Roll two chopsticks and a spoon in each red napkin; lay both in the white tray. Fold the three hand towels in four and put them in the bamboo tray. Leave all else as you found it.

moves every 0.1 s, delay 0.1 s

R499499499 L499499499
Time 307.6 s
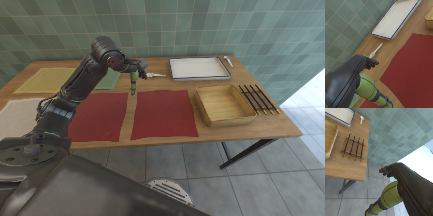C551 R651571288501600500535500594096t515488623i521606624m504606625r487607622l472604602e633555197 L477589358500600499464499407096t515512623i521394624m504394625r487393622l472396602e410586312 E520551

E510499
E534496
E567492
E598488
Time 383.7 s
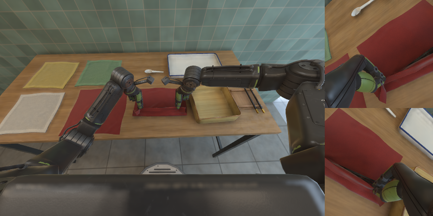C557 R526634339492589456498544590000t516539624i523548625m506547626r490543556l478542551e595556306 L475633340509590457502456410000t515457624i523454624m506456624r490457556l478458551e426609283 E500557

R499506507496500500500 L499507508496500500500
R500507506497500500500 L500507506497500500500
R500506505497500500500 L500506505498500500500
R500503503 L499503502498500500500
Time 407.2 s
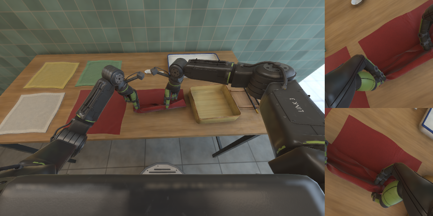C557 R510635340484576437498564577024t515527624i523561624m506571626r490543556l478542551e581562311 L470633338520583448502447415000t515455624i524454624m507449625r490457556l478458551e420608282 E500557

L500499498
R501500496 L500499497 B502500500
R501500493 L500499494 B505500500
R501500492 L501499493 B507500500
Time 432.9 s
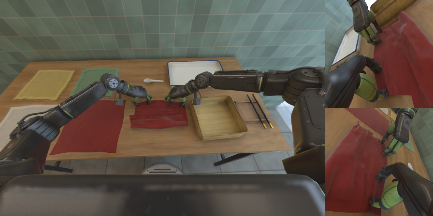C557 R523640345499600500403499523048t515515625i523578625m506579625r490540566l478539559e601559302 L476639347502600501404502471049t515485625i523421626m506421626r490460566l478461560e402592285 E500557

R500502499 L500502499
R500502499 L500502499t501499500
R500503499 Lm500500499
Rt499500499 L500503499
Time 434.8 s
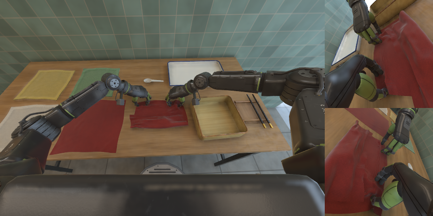C557 R522641346498600501403498523036t515518624i524571625m506568625r490540566l478539559e601560303 L477639348501600501404501471036t514483625i523433626m506431626r490460566l478461560e403592286 E500557

R500502499i500495500m500495500 L503503499t501492499i500507499m500506499
R500503499i500495500m500495500 Lt501492500i500506500m500506500
R500503499i500495500m500495500 L502502499t501492499m500505500
Ri499495500m500495500 L502502500t501492499i500505500m500505500
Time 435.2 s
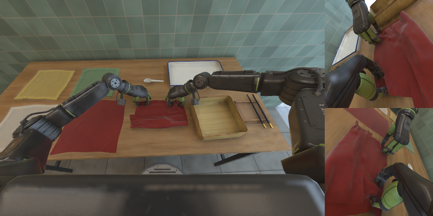C557 R521641346498600501403498523032t515516624i524565625m506562625r490540566l478539559e600560304 L477639348501600501404501471024t514479625i523442625m506439625r490460566l478461560e403592286 E500557

R500503499i499495500m500495500 L503502500t501492500i500506500m500505500
Ri500495500m500495500 Lt500494500i500506500m500505500
R501503499i500495500m500495500 L502502499t500494500i500506499m500505500
R501503499i500494500m500495500 L502502499t500492500i500506499m500506500
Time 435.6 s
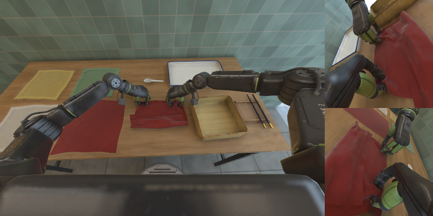C557 R520641346498600501403497523026t515516624i524560626m506555625r490540566l478539559e600560304 L478639348501600501404502471010t515472625i524448626m506446626r490460566l478461560e404592287 E500557

R500503499i500494500m500495500 L503502500t500492500m500506500
Ri500494500m500495500 L503503500t500491499m500505499
R501503498i500493500m500495500 L502503499t500491499
R501503498i500493499 L502503499t500490499
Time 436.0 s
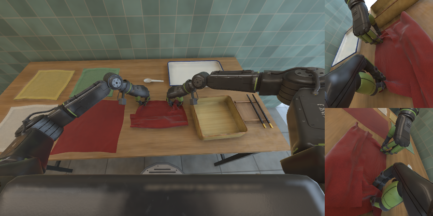C557 R520641346498600501403497523020t515517624i524554626m507550626r490540566l478539559e599560304 L479638349502600501404502471000t515467626i523454624m507451626r490460566l478461560e405593287 E500557

R500503499t501507500i499497499m500498499 Lt501493499
Rt501512499i498496498m499497498r500500498l501501499 L502502499t501490497i499502499m499504498r500500499l501500499
R500503499t501516498i498496498m499496498r500500497l501501497 Lt502486495i499504498m499506497r500500497l501500497
Ri499496498 L502502500t502484495i498504498m499507497
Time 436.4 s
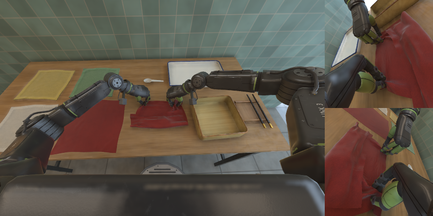C557 R519641346498600501403498523008t515523624i523547624m506545624r490540565l479539558e598560305 L479638349502600501404502471000t514465626i523454624m506452625r490460566l479461559e405593287 E500557

R499502499t501508499i500497499r500500497l500500498 Lr500500497l501500497
Rt501505500r500500497l500500498 L501503499i499503499r500500497l501500497
Rt501505499i499497499l500500498 Lr500500497
Rt500506499r499500497l501501498 L500502499r500500497l500500498
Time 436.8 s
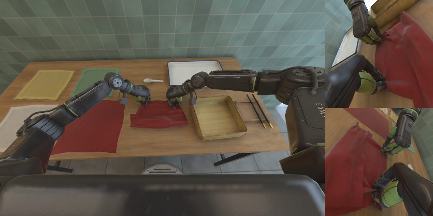C557 R519641346499600501403498523000t515530623i523544623m506543623r491540561l479540555e598560305 L480638349502600501404502471000t514465626i523455624m506453625r490460561l479461555e405593287 E500557

Rl500501498 Lr500499497l500500498
Rr500501497l500501498 Ll500499498
Rl500500498 Lr500499498l500499498
Rr500501498l500501498 Lr500499498
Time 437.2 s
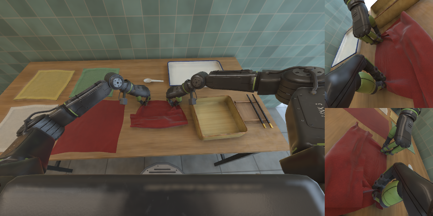C557 R519641346499600501403498523000t515531623i522544623m506543623r490541558l479541552e598560305 L480638349502600501404502471000t514465626i524454624m506453625r490459558l479460553e405593287 E500557

Rr500501499 Ll500499499
Rt501514496i498494498m499495497l500501500 Lt503476491i497508497m499509495r499498500
Rt503525491i496489495m499490494 Lt505465484i495513494m498514491l500499500
Rt503529488i495487493m498488492r499501500 Lt505461480i493515492m497516489r500499500
Rt503530487 Lm498513491
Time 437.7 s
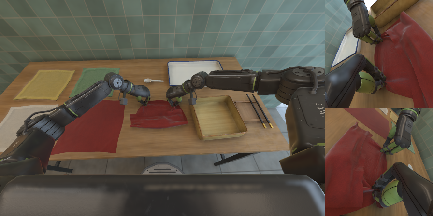C557 R519641346498600501403498523000t516532623i523544623m505542623r490542557l478542551e598560305 L480639349502600501404502471000t514461625i524454624m506457624r490457557l478459552e405593287 E500557

Lr500500499l500500499
Rt503530487r500501499 Lm498512492
R501502498l500500499
Lr500499499
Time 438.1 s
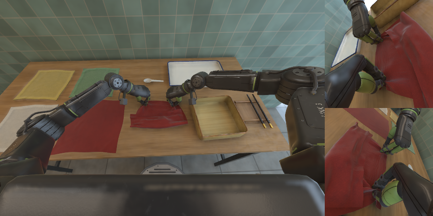C557 R519641346498600501403498523000t516533623i523544623m506542623r490543556l478542551e598560305 L480639349502600501404502471000t515461624i525453625m506458623r490457556l478459551e405593287 E500557

Rt503530487m498489492
hold
R500499497 L501498498499500500500
R500496496499500499500 L501495497
R501493496 L501492496499500501500
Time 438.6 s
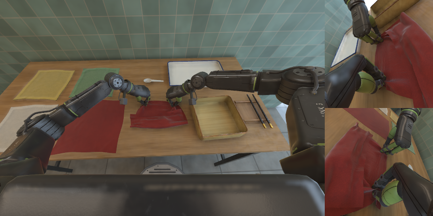C557 R519641346499600500403499523000t516533623i523544624m506542623r490543556l478542551e598560304 L480638348502600500404502471000t515460624i525453625m506458623r490457556l478459551e405593287 E500557

R500490496499500499500 L500490495499500501500t505465482
R501490495 L500490495498500500500
R500490494498500500500 L500490495498500500500
R501491494 L500491494
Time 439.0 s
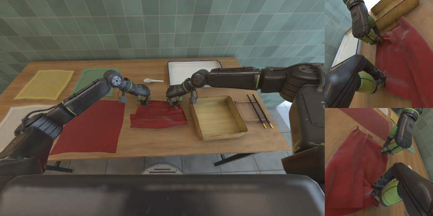C557 R519637344500600499403500523000t516533623i523544624m506542623r490543556l478542551e599557304 L480635346501600498404500472000t515460624i525453625m506458623r490457556l478459551e404591287 E500557

R500491493499500500500 L501491493499500500500
R500492493499500500500 L501492493498500499500
R501493493498500500500 L500493493
R501493493 L500494493499500500500
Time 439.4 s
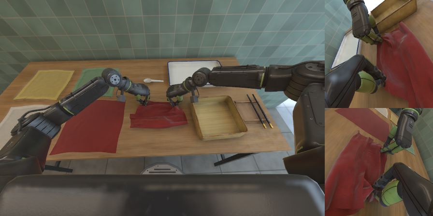C557 R519634341500600496403500523000t516533623i523544624m506542623r490543556l478542551e600555303 L480631344501600496404500472000t515460624i525453625m506458623r490457556l478459551e403590287 E500557

R500494494499500501500 L501494493499500500500
R500497496
hold
R500499499
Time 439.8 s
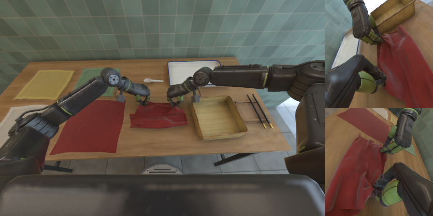C557 R519632339499600495403500523000t516533623i523544624m506542623r490543556l478542551e602554303 L480630342501600495404500472000t515460624i525453625m506458623r490457556l478459551e402590287 E500557

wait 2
R500497497 L500498497
R501495494 L499496493499500499500
R501495492499500500500 L499495491
R501495490e502493499 L500495490
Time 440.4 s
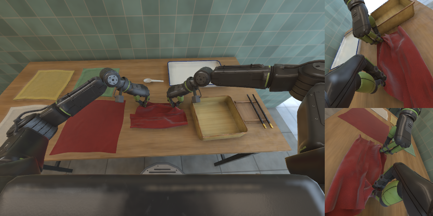C557 R519631338499600495403500523000t516533623i523544624m506542623r490543556l478542551e602554302 L480629340502600494404500471000t515460624i525453625m506458623r490457556l478459551e401590286 E500557

R501494490499501500500 L500495490499500500500
R502494490 L499495490
R502496490499500500500 L499496489499500499500
R501497489 L500497489499500499500
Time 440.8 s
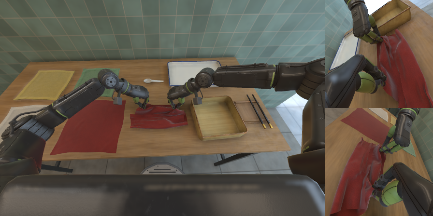C557 R520630334498600493403500524000t516533623i523544624m506542623r490543556l478542551e604551301 L480628336502600493404500471000t515460624i525453625m506458623r490457556l478459551e399589284 E500557

R501498489498500500500 L501498488498500500500
R501499488 L500498488
R500499488499500501500 L500499488499500499500
R500499487499500501500 L501499487499500499500
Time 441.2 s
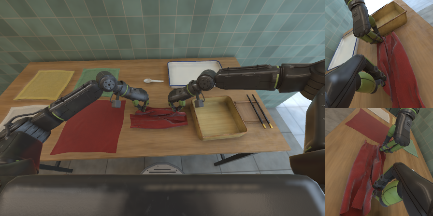C557 R520629329498600491403500524000t516533623i523544624m506542623r490543556l478542551e605550300 L479627331503600491404500471000t515460624i525453625m506458623r490457556l478459551e397589282 E500557

R501500487499500500500 L501499486
R501500487499500500500 L501499487499501500500
R501500487499500500500 L501500487498500499500
R501500487499500500500 L501500486
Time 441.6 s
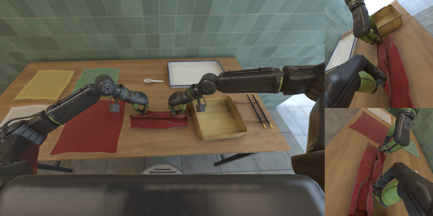C557 R520630324497599489403500524000t516533623i523544624m506542623r490543556l478542551e607550299 L480628326503599489404500472000t515460624i525453625m506458623r490457556l478459551e396590280 E500557

R500500487498500500500e502497499 L500499487499500500500
R500500487e502498499 L500499487499500500500
R500500487499500501500e503499498 L501500487498500499500
R501501486499500501500e504500498 L501500486
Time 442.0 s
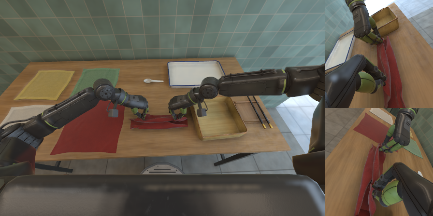C557 R520630319497599487403500524000t516533623i523544624m506542623r490543556l478542551e608549298 L480628320504599487404500471000t515460624i525453625m506458623r490457556l478459551e394589277 E500557

R501500487499500500500e502499498 L501500487499500500500
R501501487498500500500e503500498 L500501487499500500500
R501501488e503499498 L500500487498501499500
R501501488499500500500 L501500488
